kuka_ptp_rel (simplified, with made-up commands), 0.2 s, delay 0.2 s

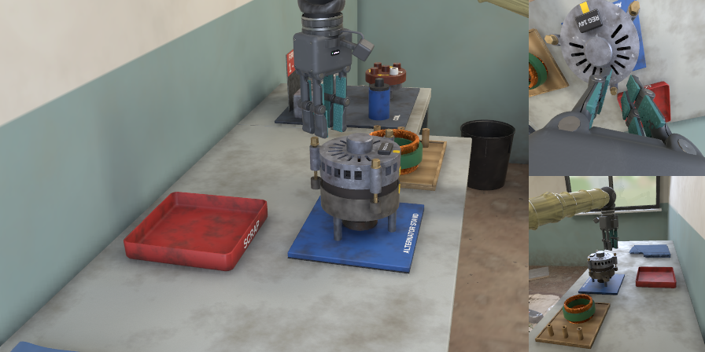R joints 115 35 79 88 110 94 -74, 801 -130 972, 1 0 -100, 80 60 0, 28. Torso joints 432. Camera 893 836 1318, 1 -91 -41, -100 2 -6

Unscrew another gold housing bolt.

PTP_REL {A1 1.91, A2 -0.65, A3 -2.46, A4 1.02, A5 1.80, A6 -1.75, A7 22.24}
